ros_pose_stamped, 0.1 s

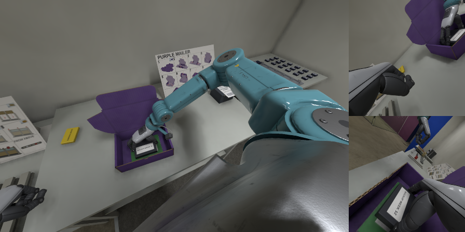R 425 -93 31, 1 3 -100, 34 94 4, 96, tips 15 -13 123, 21 105 124, 4 101 126. L 416 251 128, 12 -6 -99, -90 41 -14, 0, tips 34 -64 102, 21 -42 64, 5 -40 64. Base. Head -39 50. Camera 136 -48 558, 50 -40 -77, -63 -78 0
right_pose: {position: {x: 0.4248, y: -0.0932, z: 0.0311}, orientation: {x: 0.173, y: 0.985, z: 0.018, w: 0.001}}
right_gripper: {position: 0.0960}
right_thumb: {thumb_x: 0.0149, thumb_y: -0.0129, thumb_z: 0.1225}
right_index: {index_x: 0.0207, index_y: 0.1052, index_z: 0.1243}
right_middle: {middle_x: 0.0037, middle_y: 0.1011, middle_z: 0.1257}
left_pose: {position: {x: 0.4161, y: 0.2512, z: 0.1279}, orientation: {x: -0.539, y: 0.839, z: -0.060, w: 0.035}}
left_gripper: {position: 0.0000}
left_thumb: {thumb_x: 0.0344, thumb_y: -0.0642, thumb_z: 0.1023}
left_index: {index_x: 0.0210, index_y: -0.0422, index_z: 0.0638}
left_middle: {middle_x: 0.0054, middle_y: -0.0400, middle_z: 0.0638}
base: {forward: 0.0000, left: 0.0000, turn_left: 0.000}
head: {pan: -0.678, tilt: 0.872}

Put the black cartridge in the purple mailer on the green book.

right_pose: {position: {x: 0.4243, y: -0.0935, z: 0.0291}, orientation: {x: 0.173, y: 0.985, z: 0.017, w: 0.002}}
right_gripper: {position: 0.0862}
right_thumb: {thumb_x: 0.0153, thumb_y: 0.0183, thumb_z: 0.1268}
right_index: {index_x: 0.0202, index_y: 0.0860, index_z: 0.1284}
right_middle: {middle_x: 0.0040, middle_y: 0.0907, middle_z: 0.1261}
left_pose: {position: {x: 0.4158, y: 0.2511, z: 0.1282}, orientation: {x: -0.539, y: 0.839, z: -0.060, w: 0.035}}
left_thumb: {thumb_x: 0.0344, thumb_y: -0.0650, thumb_z: 0.1017}
left_index: {index_x: 0.0210, index_y: -0.0421, index_z: 0.0639}
left_middle: {middle_x: 0.0054, middle_y: -0.0401, middle_z: 0.0637}
base: {forward: 0.0000, left: 0.0001, turn_left: 0.000}
head: {pan: -0.676, tilt: 0.872}
